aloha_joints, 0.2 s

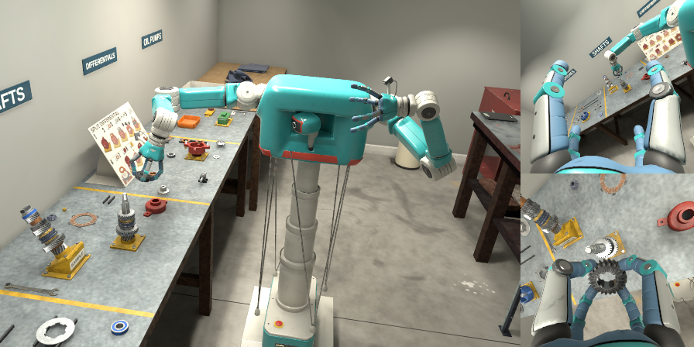R joints 36 82 -31 99 65 -93 -87, 450 -562 262, 15 -34 -93, -29 88 -37, 44, tips 0 -29 122, 29 0 122, 0 29 122, -29 0 122. L joints 54 41 -3 108 -66 71 -104, 419 116 565, 2 -99 -14, -99 -4 12, 126, tips 0 73 123, 73 0 123, 0 -73 123, -73 0 123. Torso joints 559. Base. Camera 1768 -3 957, -90 -10 -43, -14 99 6
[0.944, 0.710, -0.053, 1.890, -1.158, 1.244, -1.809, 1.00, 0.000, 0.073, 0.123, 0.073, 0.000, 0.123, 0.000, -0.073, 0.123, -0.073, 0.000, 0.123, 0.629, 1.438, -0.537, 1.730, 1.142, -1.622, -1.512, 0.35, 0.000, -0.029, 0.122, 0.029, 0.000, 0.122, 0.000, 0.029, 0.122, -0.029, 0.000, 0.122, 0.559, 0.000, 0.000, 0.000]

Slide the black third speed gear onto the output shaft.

[0.942, 0.713, -0.051, 1.899, -1.158, 1.242, -1.802, 1.00, 0.000, 0.073, 0.123, 0.073, 0.000, 0.123, 0.000, -0.073, 0.123, -0.073, 0.000, 0.123, 0.622, 1.447, -0.531, 1.740, 1.146, -1.619, -1.508, 0.24, 0.000, 0.005, 0.102, -0.014, 0.000, 0.091, 0.000, -0.014, 0.090, 0.015, 0.000, 0.090, 0.559, 0.038, 0.000, -0.007]
